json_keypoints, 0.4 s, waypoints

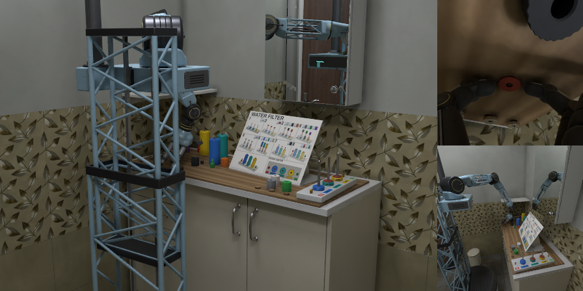R 641 422 876, -10 29 -95, -95 -31 0, 43, tips 0 -34 158, 30 128 154, 0 32 160, -30 125 157. Base. Camera -1349 -1188 1493, 81 55 -20, 56 -83 0
{"arm": {"points": [652.9, 386.5, 989.6, 671.3, 431.6, 875.5, 611.3, 412.0, 875.6], "thumb": [0.0, -34.3, 157.9], "index": [30.3, 127.8, 154.0], "middle": [0.0, 32.1, 159.8], "ring": [-30.3, 124.9, 156.8]}, "base": [0.0, 0.0, 0.000]}

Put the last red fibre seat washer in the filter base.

{"arm": {"points": [650.0, 387.0, 986.3, 659.8, 429.8, 872.6, 619.0, 416.5, 872.1], "thumb": [0.0, -25.9, 157.5], "index": [30.3, 124.3, 156.5], "middle": [0.0, 23.1, 159.3], "ring": [-30.3, 125.3, 156.7]}}
